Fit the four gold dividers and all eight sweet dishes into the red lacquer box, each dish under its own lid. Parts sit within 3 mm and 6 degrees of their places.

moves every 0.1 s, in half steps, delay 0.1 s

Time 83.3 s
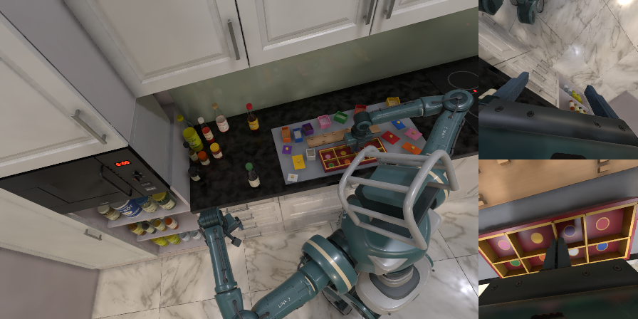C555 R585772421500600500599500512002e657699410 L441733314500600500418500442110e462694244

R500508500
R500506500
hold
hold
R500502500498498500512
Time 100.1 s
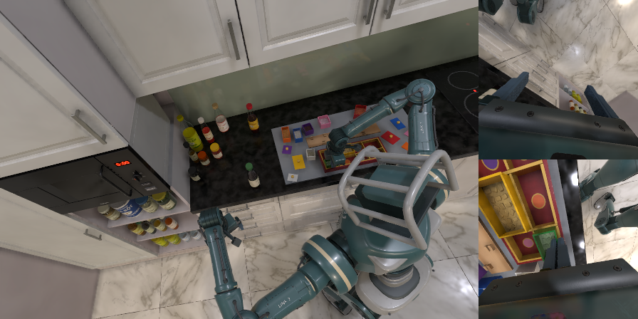C555 R557769403499600501512501401001e624684416 L441733314500600500418500442110e462694244

hold
hold
hold
R500496500
R502480504
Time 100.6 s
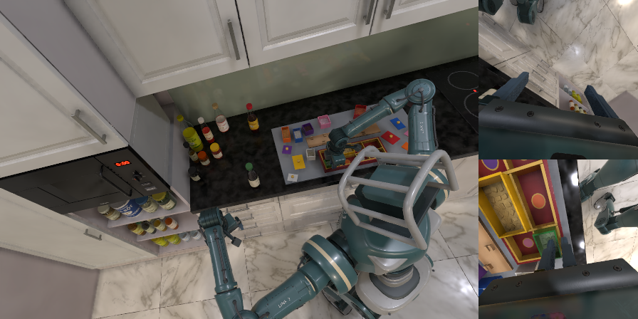C555 R557769403499600501512501401013e624684416 L441733314500600500418500442110e462694244

R506462514500498500500
R523462545500488500500
R542470581500476500500
R553484602500464500500
R555494606500456500500e566546502
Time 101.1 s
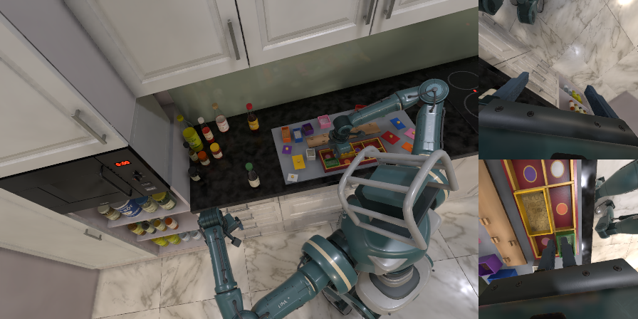C555 R563761415499600500524501403013e634685415 L441733314500600500418500442110e462694244

R557498608500454500500e554548502
R559500610502454500500
R557500610502454498500
R557502610502452498500
R557502610502452500500
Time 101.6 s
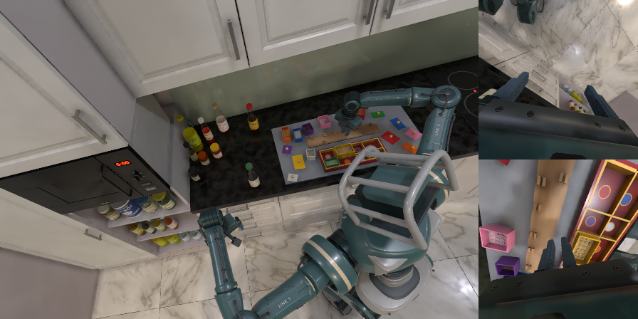C555 R580760443499600500562500422013e648696415 L441733314500600500418500442110e462694244

R557502610502454500500
R557502610502454498500
R555504610502454498500e474502513
R553508604502460500500e466500515
R547512591500470500500e458498517
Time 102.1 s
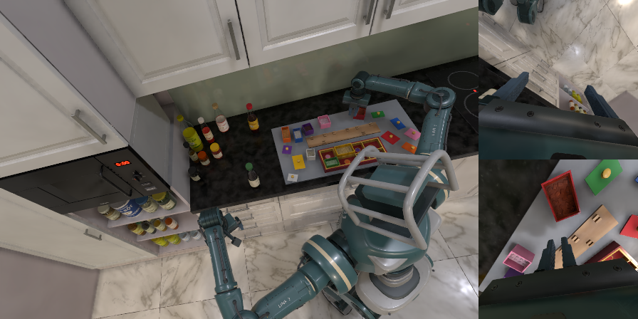C555 R596761472500600500589500454013e647699416 L441733314500600500418500442110e462694244

R530518563502482500500
R513522536
R504516516
R500506504e492492500
R498502500e492486498
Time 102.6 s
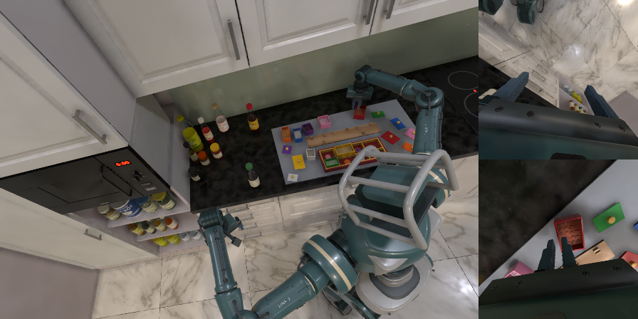C555 R602765484500600500593500464013e641701420 L441733314500600500418500442110e462694244

hold
hold
hold
R500512500
R502524502
R502526502
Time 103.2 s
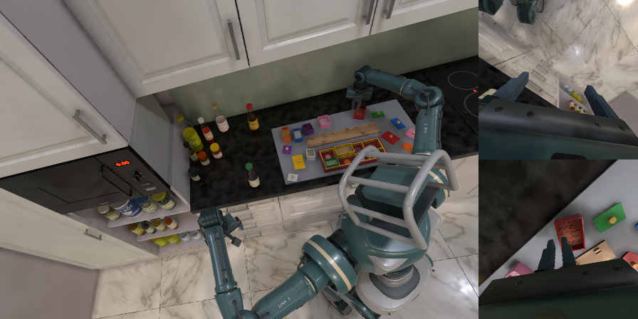C555 R602766484500600501593501464013e640699419 L441733314500600500418500442110e462694244

R500520500500500500486
R500512500
hold
hold
R500496500500502500500
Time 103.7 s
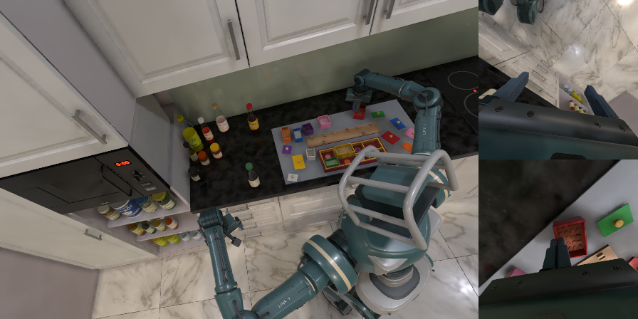C555 R602771484500600501593500464002e640701420 L441733314500600500418500442110e462694244

R500480496500504500500
R502460490500508500500
R503446466500526500500
R506446440500544500500
R510458418498554500500
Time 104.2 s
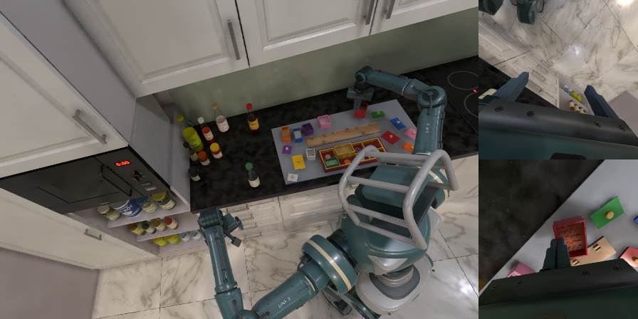C555 R602764481500600501589501455001e643698418 L441733314500600500418500442110e462694244

R511474406498560498500
R511488402498562498500
R511496400498562500500
R511500400498560500500
R511504402498560500500
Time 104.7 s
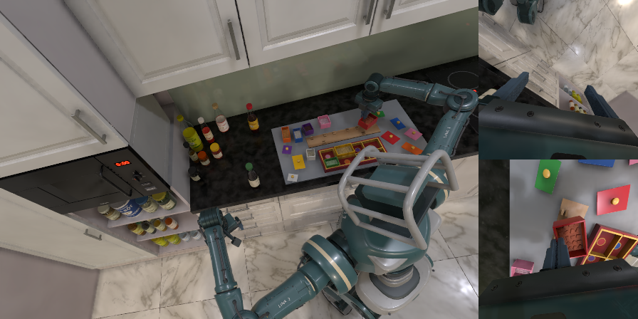C555 R605757457500600501553501415001e661697407 L441733314500600500418500442110e462694244

R511506408498554500500
R510512416498544500500
R506520442498526498500
R505524468498510498500
R504516488
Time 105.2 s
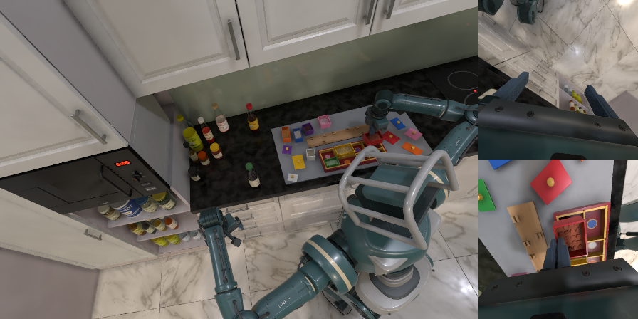C555 R606760434499600500513501401001e673711400 L441733314500600500418500442110e462694244

R500506496
hold
R500500500
hold
hold
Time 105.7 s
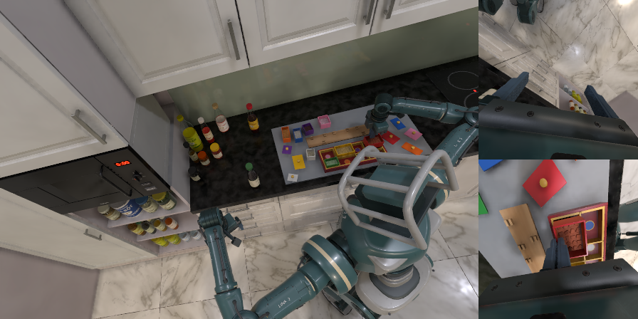C555 R607762433500600500513500401001e674713400 L441733314500600500418500442110e462694244

hold
R500500500
R500504500
R498508500
R498510498
R500510498
R500510500
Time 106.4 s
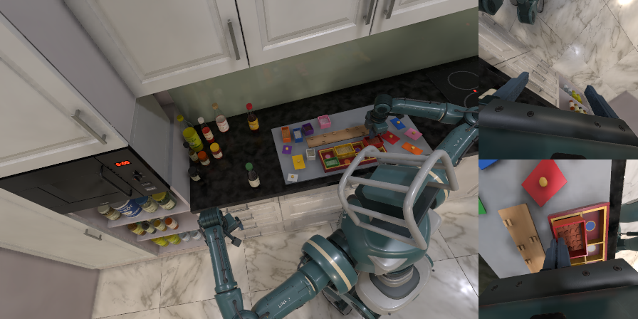C555 R607764433500600500513500401001e674713400 L441733314500600500418500442110e462694244

R500510500
R500510500
R500510500500500502500
R500510500
R500510500
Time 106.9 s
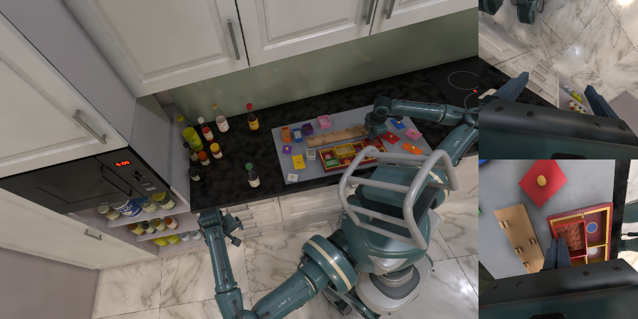C555 R607767433499600500513500401001e674715400 L441733314500600500418500442110e462694244

R500510500
R500508500
hold
hold
hold
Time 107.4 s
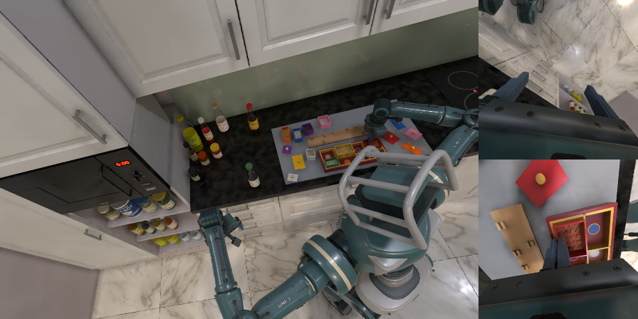C555 R607769433499600500513500401001e674716399 L441733314500600500418500442110e462694244

R500500500500500500512
hold
hold
hold
R502488500
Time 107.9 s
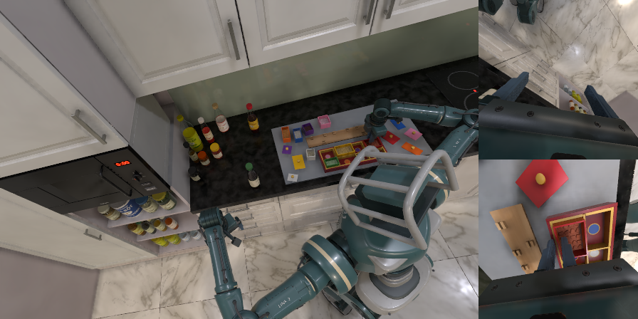C555 R607769433499600500513500401013e674716399 L441733314500600500418500442110e462694244

R504468500
R526458505500506500500
R560466512500512500500e515606482
R585482517500518500512e511624474
R592498515500520498500e513590464
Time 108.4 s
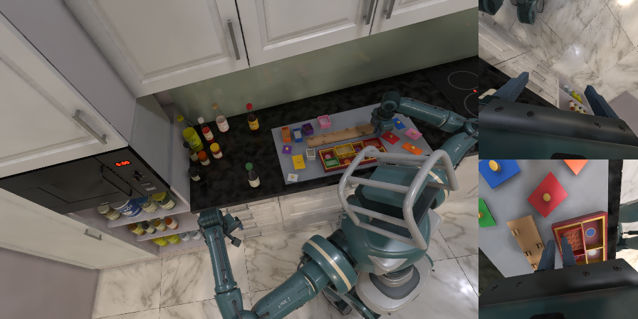C555 R615762434498600500507500400015e676727398 L441733314500600500418500442110e462694244

R586506513500518498500e521544457
R566518510500512498500e523512461
R540526507498506498500e519500471
R518520503e510498486
R506510502e504496494
